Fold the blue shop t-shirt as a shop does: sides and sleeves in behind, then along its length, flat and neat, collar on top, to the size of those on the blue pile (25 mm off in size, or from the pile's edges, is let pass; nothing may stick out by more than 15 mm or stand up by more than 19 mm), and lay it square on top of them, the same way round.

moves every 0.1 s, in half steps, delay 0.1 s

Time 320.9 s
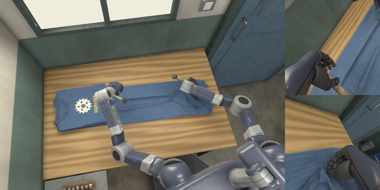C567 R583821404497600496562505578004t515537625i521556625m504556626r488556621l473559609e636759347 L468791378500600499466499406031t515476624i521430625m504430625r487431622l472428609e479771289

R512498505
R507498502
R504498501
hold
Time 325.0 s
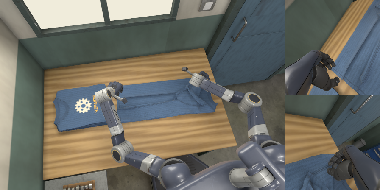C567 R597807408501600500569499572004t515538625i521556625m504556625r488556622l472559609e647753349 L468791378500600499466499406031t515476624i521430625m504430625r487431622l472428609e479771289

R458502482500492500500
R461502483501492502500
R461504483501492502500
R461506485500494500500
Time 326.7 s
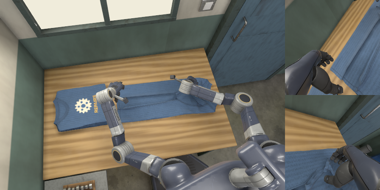C567 R579810400500600500558500581057t515511625i521583626m504582626r488584622l471586609e636754349 L469792378500600499468499405087t515503625i521402625m504402626r488406622l472403606e480772288

R495498481500486500500t500482498i500515499m500520500r500518500l502513495 L514508498502492501500i500495499r500491499l500496498e504510491
R492498477500484500500t500490498i500507499m500512499r500509499l501509495 L516512498500490500500r500495500l500499499
R492500477500482500500i500504499l500505497 L518512497500488500500
R492500477498480501500 L520514497500488500500
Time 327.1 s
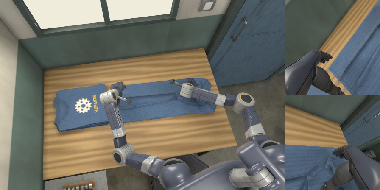C567 R577810396500600501549499587096t515489623i521603625m504606625r487606622l472602603e638755349 L472795378500600500475500403096t515513623i521394624m504394625r488393622l472397603e481775286

R492498475498480501500 L518516497500486500500
R492498475500478500500 L516516498500486500500
R492498477500478500500 L516516498501488502500
R493498479501478502500 L518516497501488502500
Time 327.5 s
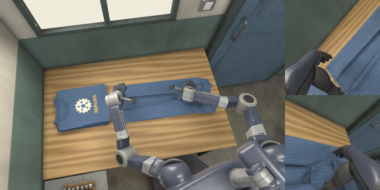C567 R574810391501600500534500594096t515488623i521605624m504607625r487607621l472604602e642755348 L475799378500600500485500401096t515513623i521394624m504394625r487393622l473399604e483779284

R493500479501478502500 L516516498500486500500
R494500479500478500500e515496500 L514516498500486500500
R495498483500480500500e515490502 L514516498500486500500
R494498485498480501500e515496500 L512516499500488500500
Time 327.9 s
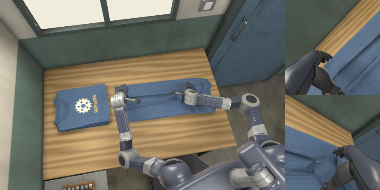C567 R573810387500600500518500598096t515488623i521605624m504607625r487607621l472604602e645756348 L478803377500600500495500400096t515513623i521394624m504394625r487393622l473399604e486783283

R494500485498478501500 L510516499500488500500
R496498485500478500500 L510516497502486499500
R496498486500478500500 L510514497502486501500
R496498486501478502500 L508516498501486502500
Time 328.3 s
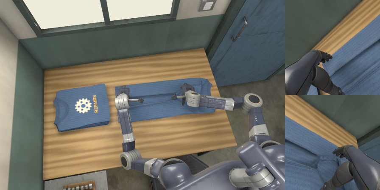C567 R571810384500600500501500600096t515488623i521605624m504607625r487607621l472604602e649755348 L480807377500600501506501400096t515513623i521394624m504394625r487393622l473399604e489786281

R499500488501478502500 L506516498500486500500
R499500490500480500500 L504518499500488500500
R500500492500486500500 L504516499500492500500
R498502494500490500500 L501518498500494500500
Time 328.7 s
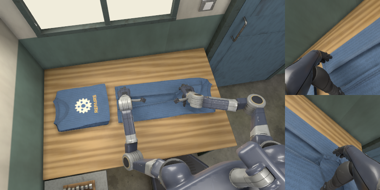C567 R570810382500600500486500599096t515488623i521605624m504607625r487607621l472604602e653755347 L481810378500600501515501401096t515513623i521394624m504394625r487393622l473399604e492789280

R498506494e502494501 L501516498
R500510494e498498501 L501516498
R500512494 L501516498
R501514496 L501514498
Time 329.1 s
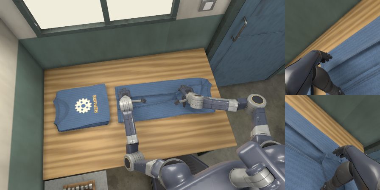C567 R570812381500600500482500598096t515488623i521605624m504607625r487607621l472604602e653755347 L481815377500600501517501401096t515513623i521394624m504394625r487393622l473399604e494791279

R501510498 L499510498
R501508498 L500508500
R501508498 L502506499
R501506498 L503504497
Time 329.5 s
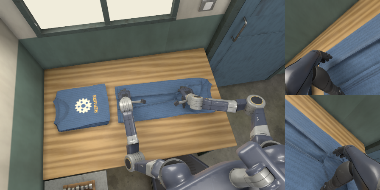C567 R570815381500600500483500598096t515488623i521605624m504607625r487607621l472604602e653757347 L481817378500600501517501401096t515513623i521394624m504394625r487393622l473399604e495791279

R501504498 L501504498
hold
hold
hold
L501504498
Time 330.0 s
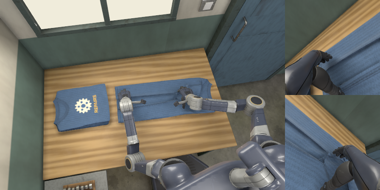C567 R570815380500600500483500598096t515488623i521605624m504607625r487607621l472604602e653757346 L481818377500600501517501401096t515513623i521394624m504394625r487393622l473399604e495792278

L501514498
L501518498
L502514499
L502510499
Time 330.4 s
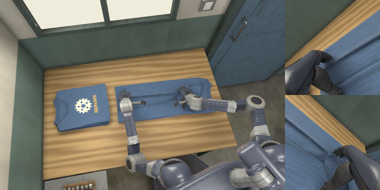C567 R570815380500600500483500598096t515488623i521605624m504607625r487607621l472604602e653757346 L481822377500600500517500401096t515513623i521394624m504394625r487393622l473399604e496793278

L502508499
L501510498
L501512498
L501514498t500499500
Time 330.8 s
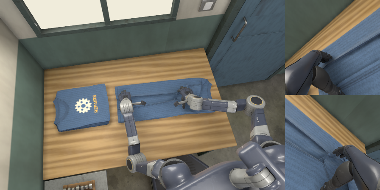C567 R570815380500600500483500598096t515488623i521605624m504607625r487607621l472604602e653757346 L481823378500600501517501401096t515513623i521394624m504394625r487393622l473399604e497793277

hold
Lm501499500
Lt501498501
L501514498t501497501
Lm500499501
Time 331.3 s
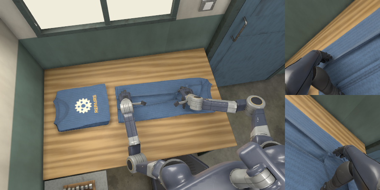C567 R570815380500600500483500598096t515488623i521605624m504607625r487607621l472604602e653757346 L481823378499600502517502401096t515514622i521394624m504394625r487393622l473399604e497793277

Lt500496501
hold
Li499500500
Lt500495502
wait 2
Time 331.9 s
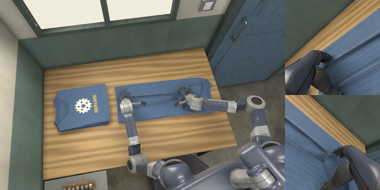C567 R570815380500600500483500598096t515488623i521605624m504607625r487607621l472604602e653757346 L481823378499600502517502401096t515514622i521394624m504393625r487393622l473399604e497793277

Lt501494501
hold
R498502501 Li500501500
R498506501 L501512498i501501500
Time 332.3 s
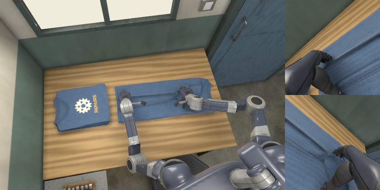C567 R570815380500600500483500598096t515488623i521605624m504607625r487607621l472604602e653757346 L481823378499600502517502401096t515513623i521394624m504393625r487393622l473399604e497793277

R499508498 Lt500496501m500500501
R502510499 L501514498
R502512499 Lt500498500
R502514499502500501500 Li500499500
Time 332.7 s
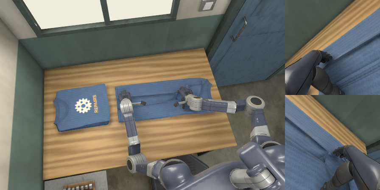C567 R570817380500600500483500598096t515488623i521605624m504607625r487607621l472604602e653758346 L481823378499600502517502401096t515510623i521395624m504393625r487393622l473399604e497793277

R502514499
R504514501
R507512502502500499500 Lm500501500
R513510503
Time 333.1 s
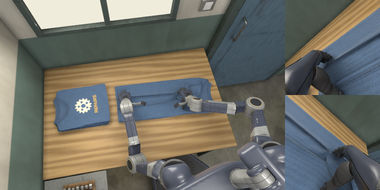C567 R570820380499600501483499598096t515488623i521605624m504607625r487607621l472604602e654760345 L481823378499600502517502401096t515510623i521394624m504393625r487393622l473399604e497793277

R517506504
R522502505e520496497 Lm500501501
R524500506e520490499
R524500506
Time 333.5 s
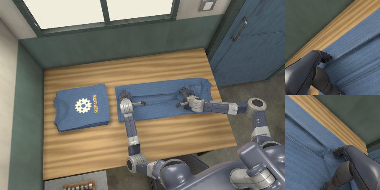C567 R574821381500600502483498598096t515488623i521605624m504607625r487607621l472604602e657761344 L481823378499600502517502401096t515511623i521394624m504393625r487393622l472398604e497793277

R525500508 Lm500502501
R525500508
R527500509
R527500509
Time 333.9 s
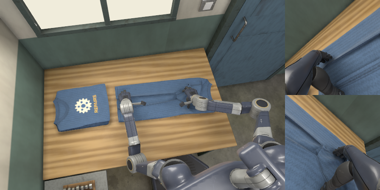C567 R580821383499600502483498598096t515488623i521605624m504607625r487607621l472604602e662760343 L481823378499600502517502401096t515511623i521394624m504393625r487393622l472398604e497793277

R527500508
R527500509 Li499501500
R529500509 Lm500502501
R529500507e523490494
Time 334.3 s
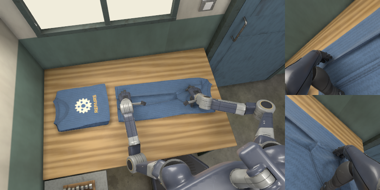C567 R586821385499600502482498598096t515488623i521605624m504607625r488607621l472604602e667760341 L481823378499600502517502401096t515511623i521394624m504393625r487393622l472398604e497793277

R529500507
R527500508
R529500507t499500500
R531500508 Lm500503501
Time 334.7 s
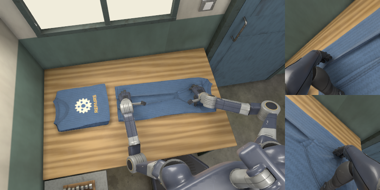C567 R592821387499600502482498598096t516488623i521605624m504606625r488607621l472604602e672758339 L481823378499600502517502401096t515511622i520395624m504393625r487393622l472398604e497793277

R531500508m499500501 Li501501500
R531502507 Li501503500
R531500507 Li501504501
R529500507m499499500e520490491 Li500504501
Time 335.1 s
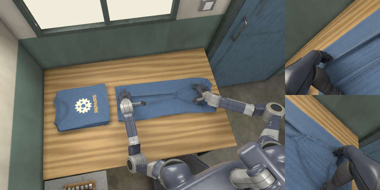C567 R599821389499600502482498598096t515487623i521605624m504607626r488607621l472604602e679758336 L481823378499600502517502401096t515511622i521397624m504393625r487393622l472398603e497793277

R529500507e518488491 Li500505502
R529500507 L501516498i499506502
R526500506 Lt499497501i499506502
R524500504 Li499507501
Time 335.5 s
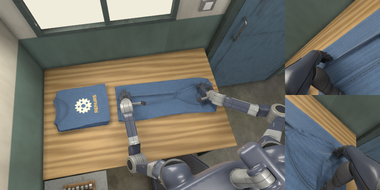C567 R605821390500600502482498598096t515488623i521605624m504606626r488607621l472604602e682756334 L481823378499600502517502401096t515511622i521399625m504394625r487393622l472398603e497793277

R517500504 Li500506501
R515498502 Li500506501
R513496501 Lm501501501
R509494502m501500500 Li500506502
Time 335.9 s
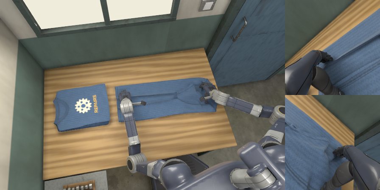C567 R610821391499600502483498598096t515488623i521605624m503606626r488607621l472604602e685756332 L481823378499600502517502401096t515511623i521402626m504395625r487393622l472397603e497793277

R506490500 Lt500497501m501500501
R504488501 Li500507501
R502490501 Li500506501
R502492499 Lt500497500i500505500
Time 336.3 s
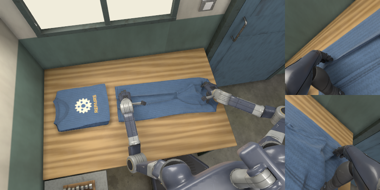C567 R612820392499600502482498598096t515488623i521605624m504606626r488607621l472604602e687755331 L481823378499600502517503402096t515511623i521403627m504395626r487393622l472397603e497793277

L502516493i500504501
R500498500 Lm500499500
hold
Lt500498501i500504501
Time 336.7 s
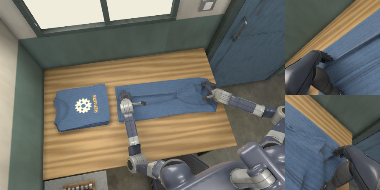C567 R612819392499600502483498598096t515488623i521605624m504606626r488607621l472604602e687754331 L481823378499600502517503402096t515510623i521403626m504394626r487393622l472397603e497793277

hold
Li500503501
Li500503500m500500499
Lt501498500i500502500
R496500499 Li500501500
Li500501500
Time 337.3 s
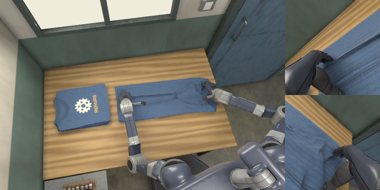C567 R612819392499600502483498598096t515488623i521605624m504606626r488607621l472604602e687754331 L481823378499600502517502401096t515510623i520402626m504393625r487393622l472397603e497793277

hold
Lm500501501
L501514498
Lt501498501i501502501
hold
Li501503501m501501501
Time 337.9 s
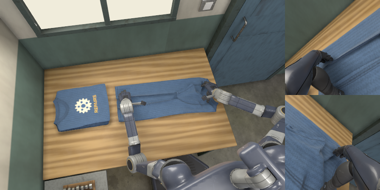C567 R612819392499600502483498598096t515488623i521605624m504606626r488607621l472604602e687754331 L481823378499600502517502401096t515510623i521402626m504393625r487393622l472397603e497793277

hold
Lt501498500i500502500
Li500501500
hold
Li500501500
Lt501498501m500501500
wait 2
Li500502501
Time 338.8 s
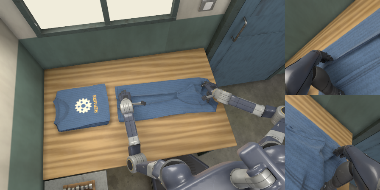C567 R612819392499600502483498598096t515488623i521605624m504606626r488607621l472604602e687754331 L481823378499600502517502401096t515510623i521402626m504394625r487393622l472397603e497793277

hold
Li500503501
Li500502500
hold
Li500501500
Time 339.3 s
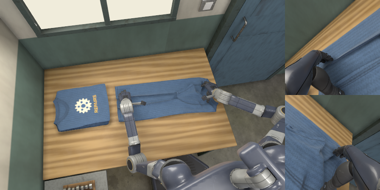C567 R612819392499600502483498598096t515488623i521605624m504606626r488607621l472604602e687754331 L481823378499600502517502401096t516510623i521403626m504394625r487393622l472397603e497793277

Lm500500501
hold
Lt500498500i500502501
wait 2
R500498500t500506501i500489501m500494499r500492500l500496503 Li500502500
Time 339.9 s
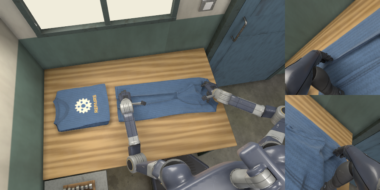C567 R612819392499600502483498598096t515488623i521605624m504606626r488607621l472604602e687754331 L481823378499600502517502401096t515509623i521402626m504393626r487393622l472397603e497793277

R498496501t500512501i500484501m500488499r500487500l500492504 Lt501499500i500501500
R499494502t500513501i500486501m500488500r500487500e499492504
R499492504t500513500i500488500m500487500r500487500l500495503e500488506 Li500501500
R500488506t500512500i500488500m500487500r500487500l500492503 Lt501498501m500501500
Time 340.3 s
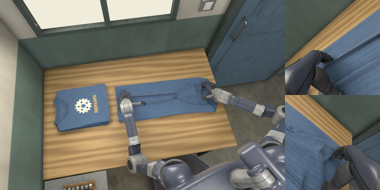C567 R612818392499600502483498598079t515499624i521591625m504595625r488595621l472597606e687753331 L481823378499600502517502401096t515510623i521402626m504393626r487393622l472397603e497793277

R498486509t500513500i500489500m500488500r500488500l500485503 Li501500500
R497484511t500513500i500488500m500488500r500488500l500482502
R497484513502500499500t500511500i500495500m500488500r500489500l500487500 Lt501498500i500501500
R500486515t500509500i500495500m500495500r500495500l500496500 Li500501500
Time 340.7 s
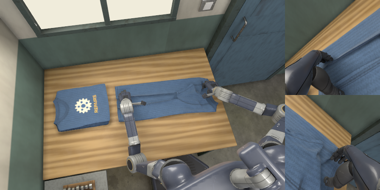C567 R611815395500600502482498598045t515516624i521575625m505578625r488577621l472579609e686751333 L481823378499600502517502401096t515510623i521402626m504394625r487393622l472397603e497793277

R500488516t500502500i500497500m499495500r500496500l500496500
R498490517t500502500 Lt501497501
R496494517t500503500i500498500m500499500 Li500502501
R497498519502500499500t501513497i500493498m500497499 Li500503501
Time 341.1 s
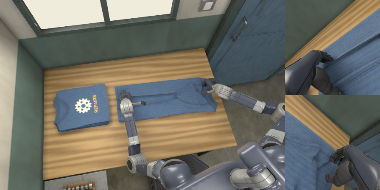C567 R612813398500600502483498598036t515521624i521571625m504572625r488572621l472574609e685750334 L481823378499600502517502401096t515510622i521402626m504394625r487393622l472397603e497793277

R497502521t500503500i500498500m500499500 Lt501497501
R498504523t500498500i500502500e490496509
R496504524e488498509 Lt501498500
R496504524e486500510
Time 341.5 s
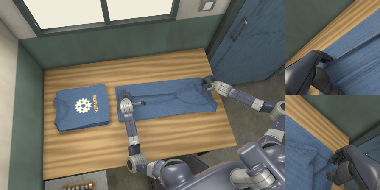C567 R611813403500600503482497598028t515526624i521568625m504570625r488571621l472573609e683750336 L481823378499600502517502401096t515510623i521402626m504394625r487393622l472397603e497793277

R497506521e488498509
R498508517
R499508511
R499508504
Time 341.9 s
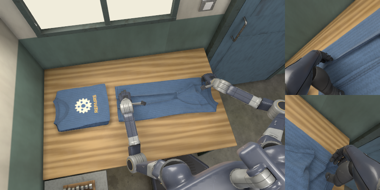C567 R611814408500600503482497598033t515523624i521571625m504571625r488571621l472573609e681749337 L481823378499600502517502401096t516510622i521402626m504394625r487393622l472397603e497793277

R498510501
R498512499 Li500502500
R499512498
R500512500
